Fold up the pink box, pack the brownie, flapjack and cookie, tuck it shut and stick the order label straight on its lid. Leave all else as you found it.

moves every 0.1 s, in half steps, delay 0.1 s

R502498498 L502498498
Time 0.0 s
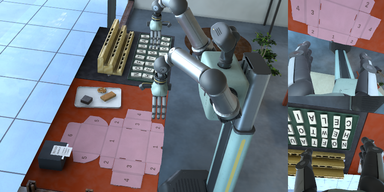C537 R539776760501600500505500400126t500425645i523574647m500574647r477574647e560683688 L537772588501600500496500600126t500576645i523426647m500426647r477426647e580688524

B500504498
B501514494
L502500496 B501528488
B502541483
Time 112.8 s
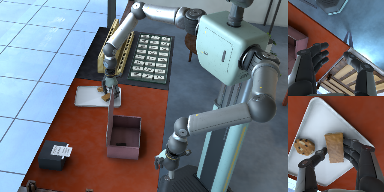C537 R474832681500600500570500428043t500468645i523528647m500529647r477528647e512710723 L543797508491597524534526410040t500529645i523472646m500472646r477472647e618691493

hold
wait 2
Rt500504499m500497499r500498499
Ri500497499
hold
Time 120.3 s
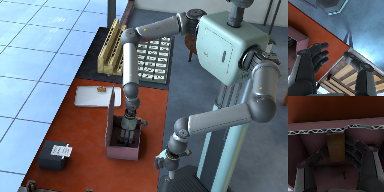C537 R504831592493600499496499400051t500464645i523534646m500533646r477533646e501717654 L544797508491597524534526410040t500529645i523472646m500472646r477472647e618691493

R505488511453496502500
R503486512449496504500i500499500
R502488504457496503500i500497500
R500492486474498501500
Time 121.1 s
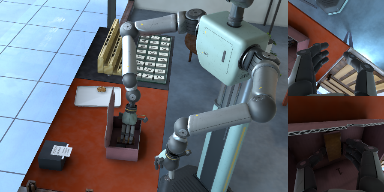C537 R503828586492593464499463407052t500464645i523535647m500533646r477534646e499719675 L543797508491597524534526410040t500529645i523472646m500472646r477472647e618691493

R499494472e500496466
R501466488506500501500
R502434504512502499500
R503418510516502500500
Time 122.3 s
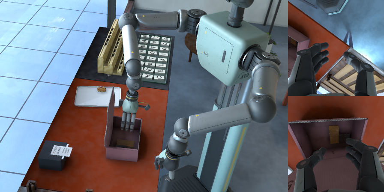C537 R503802586492598483497483402052t500464645i523535647m500534646r477534646e497701665 L543797508491597524534526410040t500529645i523472646m500472646r477472647e618691493

R502498502t500494502i500509501m500506502r500511502
Rt500481503i500529501m500519503r500532501
Rt500472503i500551492m500530502r500547495
Rt500470499i500553484m500532498r500548487
Rt500478498i500538482m500522497r500536483
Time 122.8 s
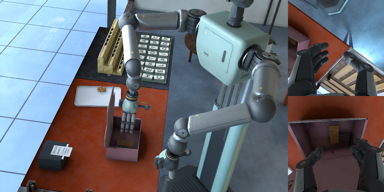C537 R503802585492598483497483402097t500443649i523573645m500558650r477573646e497701665 L543797508491597524534526410040t500529645i523472646m500472646r477472647e618691493

Rt500487497i500520488r500518489
Rt500491497i500509493r500511491
Rt500495498
R503500510500502500500t500499499m500499500
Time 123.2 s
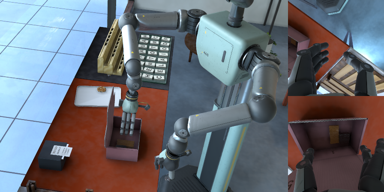C537 R503802585492598483497483402126t500426646i523602630m500574647r477600631e497701665 L543797508491597524534526410040t500529645i523472646m500472646r477472647e618691493

R510500552500514498500t500504500m500495500
R518500597500526496500t500508500m500492500
R522500619500532496500t500510499m500490499e501500595
R522502619503534494500t500510499m500490499e505496589
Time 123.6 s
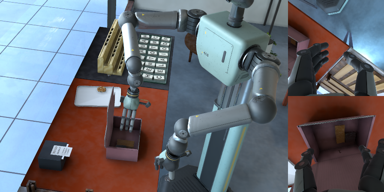C537 R506803602492598485481483403114t500433646i523603629m500565647r477602629e496701680 L543797508491597524534526410040t500529645i523472646m500472646r477472647e619691493

R522502618503534494500t500508499m500490499e513500590
R522502618503532494500t500507500m500490500e520502599
R522502616502532496500t500506500m500489500
R522502618502532496500t500506500m500489500
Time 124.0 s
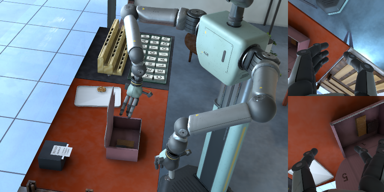C537 R509803625492599488460486410095t500441645i523603629m500554646r477602629e500701702 L543797508491597524534526410040t500529645i523472646m500472646r477472647e618691493

R520502617503532494500t500507500m500489497
R512502616503534494500t500508499m500495499
R489502607503534494500t500509500m500496498
R464502594502532496500t500509497m500499498
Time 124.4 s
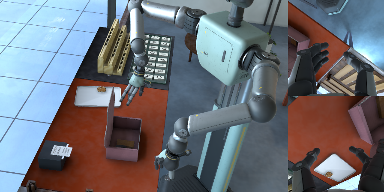C537 R512804650493599492438489422076t500449645i523603629m500543645r477602629e512702726 L543797508491597524534526410040t500529645i523472646m500472646r477472647e618691493

R437502587504532497500t500500501i500499501m500494498
R421502583505532495500t500508500i500496504m500482496r500497503
R414500578503532494500t500499501i500500501m500501500r500501500
R412500578502534496500t500503498i500501499
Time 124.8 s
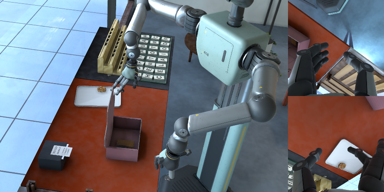C537 R497804668495600495421493439059t500455645i523601630m500532642r477602630e521702737 L543797508491597524534526410040t500529645i523472646m500472646r477472647e618691493

R414500580502534496500t500502496r500501499
R416500578502532496500t500502497i500502498e496494500
R414500578502532496500e487492488
R412502576504532498500i500503497r500502498
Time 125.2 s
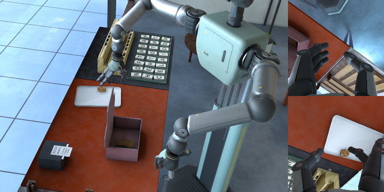C537 R477805685498600498408497461066t500457642i523600631m500541643r477601631e522701737 L543797508491597524534526410040t500529645i523472646m500472646r477472647e618691493

R427516568504528498500
R443534554502524498500
R466566534502514498500
R486586514502506500500
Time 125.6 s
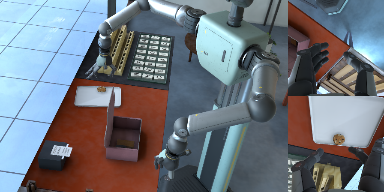C537 R462811699501600500402500480066t500457642i523600631m500541643r477601631e517703731 L543797508491597524534526410040t500529645i523472646m500472646r477472647e618691493

R498560504
R504522500
hold
hold
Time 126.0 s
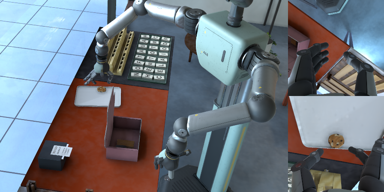C537 R461822700501600500402501481066t500457642i523600631m500541643r477601631e515706728 L543797508491597524534526410040t500529645i523472646m500472646r477472647e618691493

hold
hold
R502496496
R503496494
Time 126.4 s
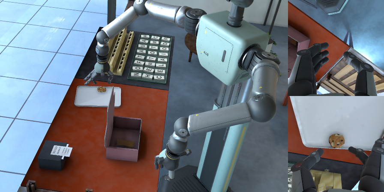C537 R461822700500600500402500481066t500457642i523600631m500541643r477601631e515706728 L543797508491597524534526410040t500529645i523472646m500472646r477472647e618691493

hold
hold
hold
R502516498
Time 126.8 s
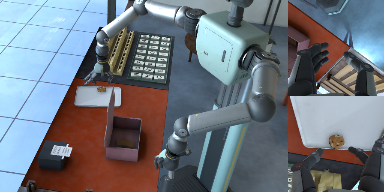C537 R461822699500600500402500481066t500457642i523600631m500541643r477601631e515706728 L543797508491597524534526410040t500529645i523472646m500472646r477472647e618691493

R500550496
R502560496
R502542498
R502520500
